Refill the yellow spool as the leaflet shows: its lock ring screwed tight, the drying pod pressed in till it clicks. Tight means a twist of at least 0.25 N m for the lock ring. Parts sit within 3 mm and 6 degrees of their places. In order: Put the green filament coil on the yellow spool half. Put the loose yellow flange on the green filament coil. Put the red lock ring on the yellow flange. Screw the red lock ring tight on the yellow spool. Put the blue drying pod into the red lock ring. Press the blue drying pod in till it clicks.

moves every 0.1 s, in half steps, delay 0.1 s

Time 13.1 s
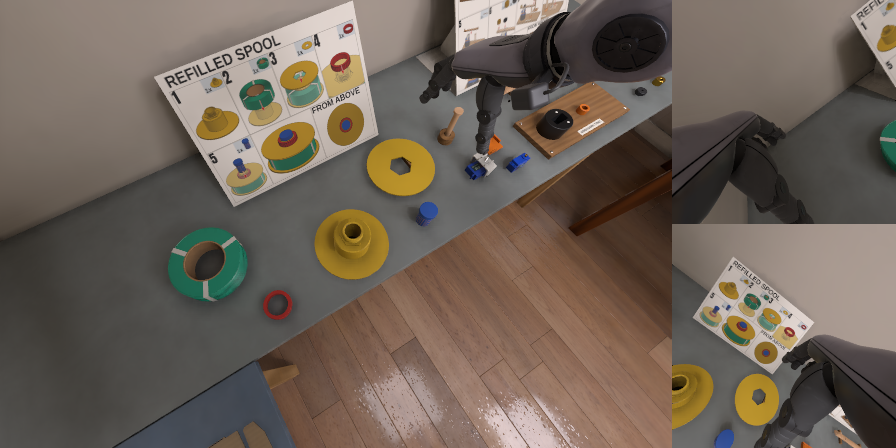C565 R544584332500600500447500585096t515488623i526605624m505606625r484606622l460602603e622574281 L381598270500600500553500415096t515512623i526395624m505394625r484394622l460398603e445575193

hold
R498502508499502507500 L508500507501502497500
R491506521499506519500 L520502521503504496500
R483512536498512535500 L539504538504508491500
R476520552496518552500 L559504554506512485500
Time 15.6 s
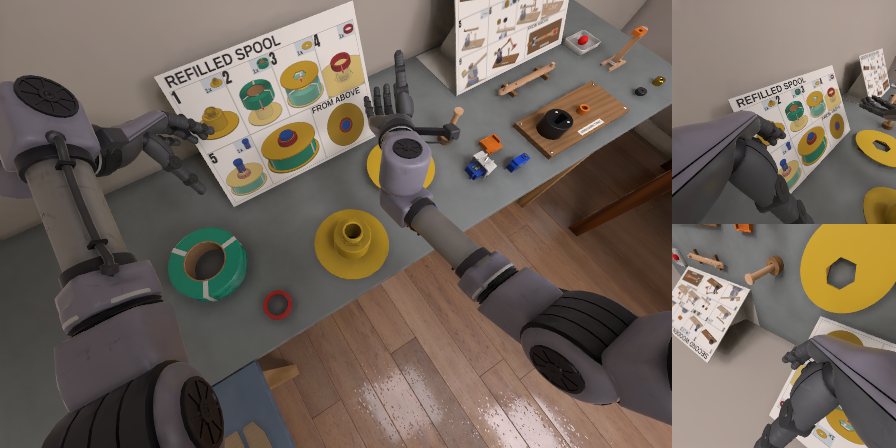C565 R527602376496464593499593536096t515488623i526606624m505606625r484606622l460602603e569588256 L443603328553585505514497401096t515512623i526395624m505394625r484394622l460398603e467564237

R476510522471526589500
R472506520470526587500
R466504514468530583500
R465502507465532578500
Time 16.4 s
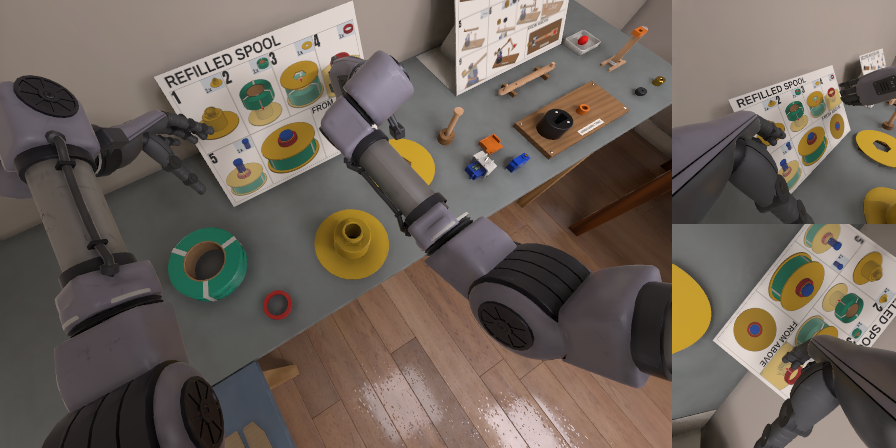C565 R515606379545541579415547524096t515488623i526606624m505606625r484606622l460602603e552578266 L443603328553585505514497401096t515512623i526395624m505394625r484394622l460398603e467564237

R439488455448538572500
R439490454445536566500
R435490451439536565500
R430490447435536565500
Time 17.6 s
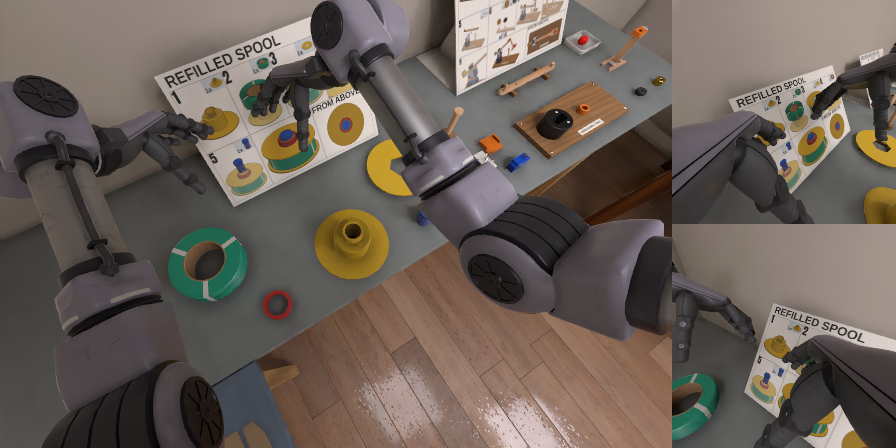C565 R475603345466586462428502569096t515488623i526606624m505606625r484606622l460602603e548570276 L443603328553585505514497401096t515512623i526395624m505394625r484394622l460398603e467564237

R500502500498502501500
hold
R500500500500500500500
B500498505
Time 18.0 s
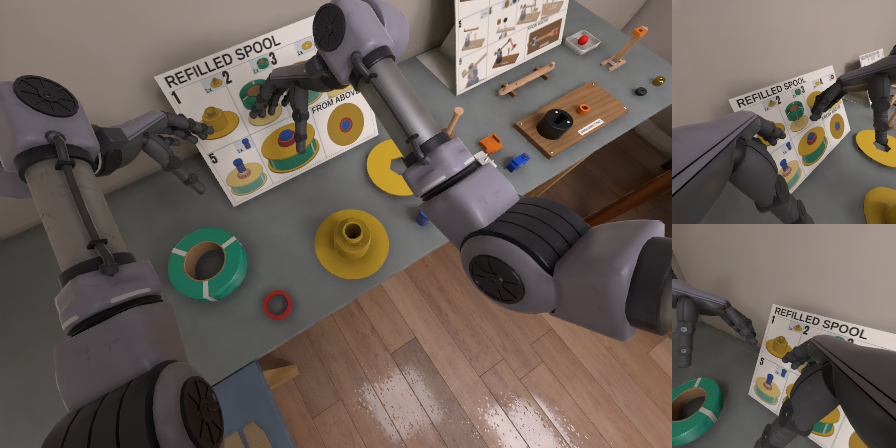C565 R475603344465585460429503570096t515488623i526606624m505606625r484606622l460602603e548571276 L443603328553585505514497401096t515512623i526395624m505394625r484394622l460398603e467564237

B500494516
B500488532
B500483548
B500478560
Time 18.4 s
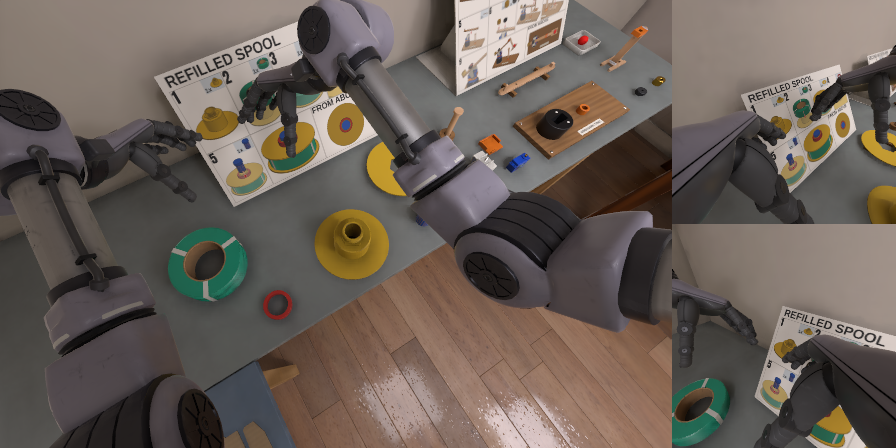C565 R468603341467585458424503565096t515488623i526606624m505606625r484606622l460602603e547571278 L438603323552585508520497402096t515512623i526395624m505394625r484394622l460398603e468564234

B500475567
B500474570
B500474570
B500476566
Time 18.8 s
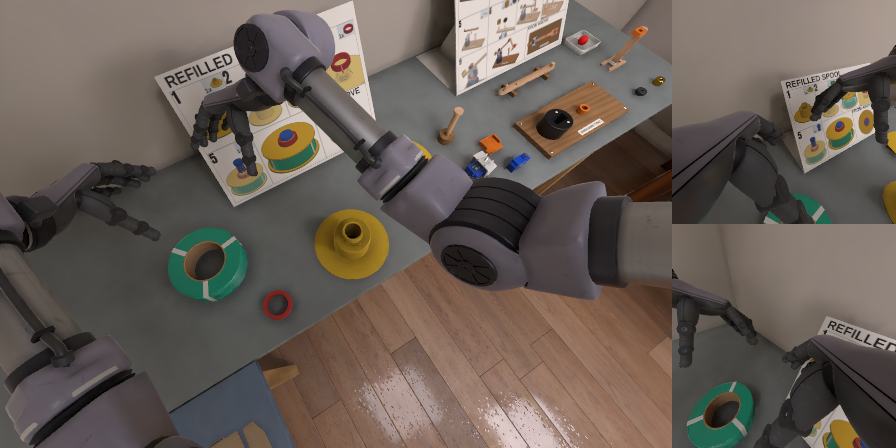C565 R451603328476585453413503548096t515488623i526606624m505606625r484606622l460602603e540571282 L424603304549585519539497408096t515512623i526395624m505394625r484394622l460398603e471564223

B500480556
B500484543
B500489529
B500495514
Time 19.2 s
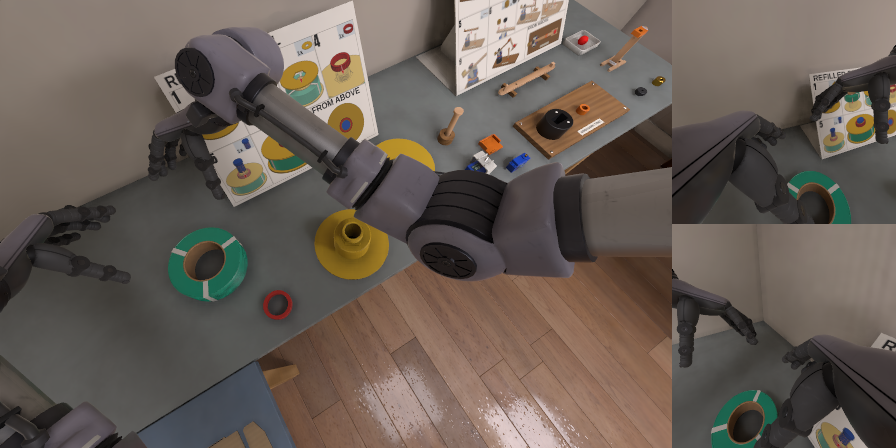C565 R439603316484585449406503534096t515488623i526606624m505606625r484606622l460602603e534571284 L416603288546585526553498415096t515512623i526395624m505394625r484394622l460398603e476564215

hold
hold
hold
hold
hold
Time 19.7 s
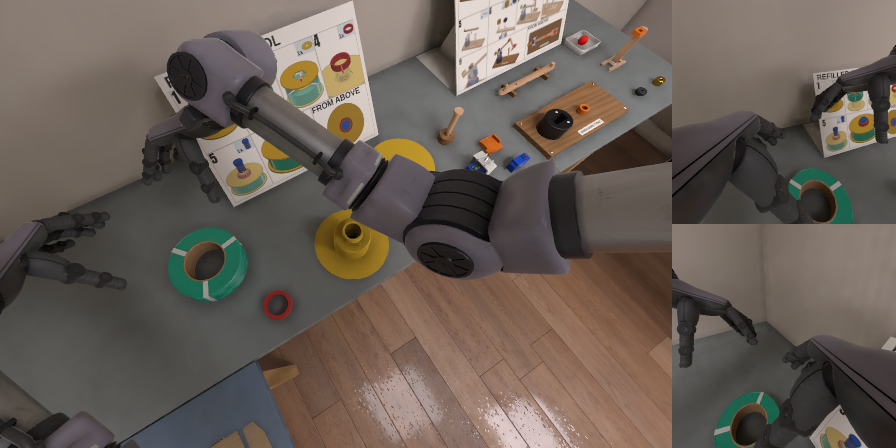C565 R438603314485585449406503533096t515488623i526606624m505606625r484606622l460602603e533571284 L416603287546585527554497416096t515512623i526395624m505394625r484394622l460398603e476564214

hold
Lm500512501r501507501l500501500
Lm500543488r503533498l504518506
Lm500558464r505561474l510548499
Li500501500m500543455r504554453l512561473
Lm500519466r502529451l508542454
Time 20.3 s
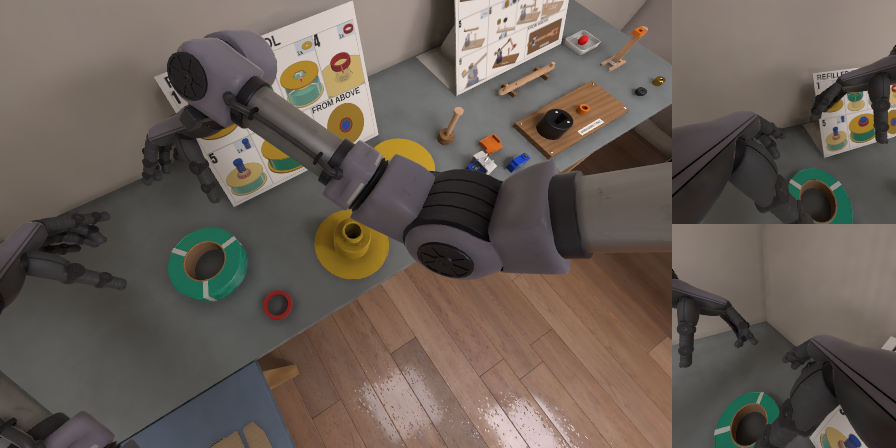C565 R438603314485585449406503533096t515488623i526606624m505606625r484606622l460602603e533571284 L416603287546585527554497416081t515512623i526395624m505437612r487431617l465420609e476564214

Lr500507473l502515460
Li500499500m500502493
Lm500501495r500500495l500500494
Rm500499500
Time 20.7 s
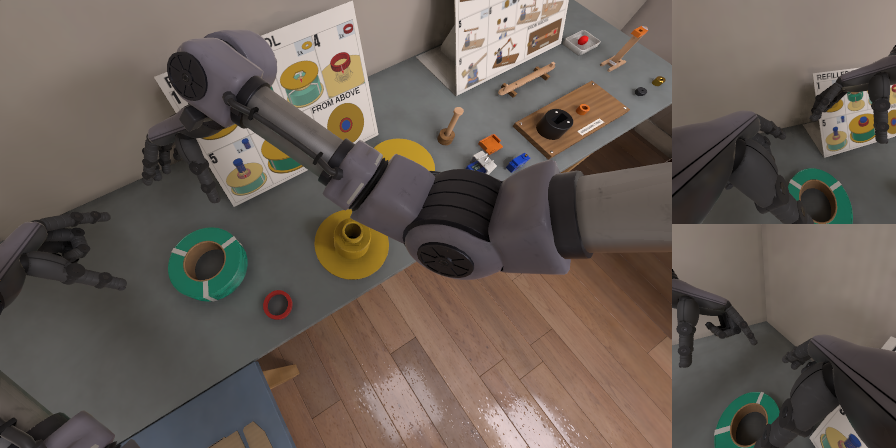C565 R438603314485585449406503533096t515488623i526606624m505606625r484606622l460602603e533571284 L416603287546585527554497416072t515512623i526395624m505456578r489460570l473462562e476564214

Rm500488501r501494501l500499500
Rm500457488r503467498l504482506 Ll500500499
Ri500499500m500442464r505439474l510452499
Rm500457455r504446453l512439473
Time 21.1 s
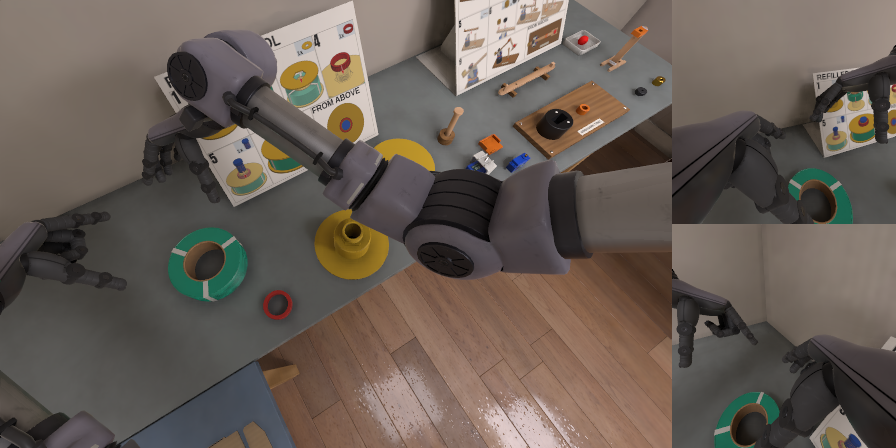C565 R438603314485585449406503533094t515488623i526606624m505588625r485595623l461597605e533571284 L416603287546585527554497416072t515512623i526395625m505457574r489460566l473463560e476564214

Rm500481466r502471450l508458454
Rr500493470l502485460
Rm500498493
Rm500499495r500500496l500500494
